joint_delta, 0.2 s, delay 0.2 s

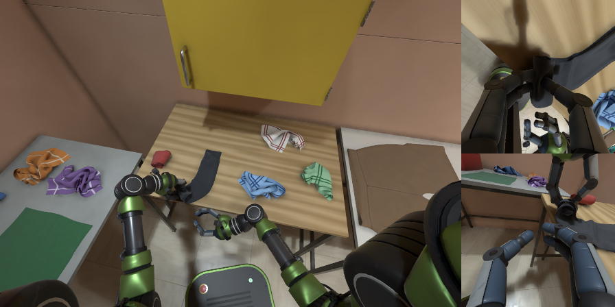R joints -18 -17 95 72 -80 -13, 367 80 800, 48 85 -21, 87 -42 26, 14, tips 0 -16 145, 12 15 147, -12 15 147. L joints 7 -5 110 51 -82 114, 484 150 824, 13 -24 -96, 45 -85 27, 7, tips 0 12 143, 12 -12 145, -12 -13 145. Torso joints 600. Base. Head -9 54. Camera 104 -11 1595, 57 -9 -81, -15 -99 0

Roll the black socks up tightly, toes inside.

Rt500499501i500500500m500499500 L416548512332437615493t500498499i500502499m500502499 B500500500 E500500
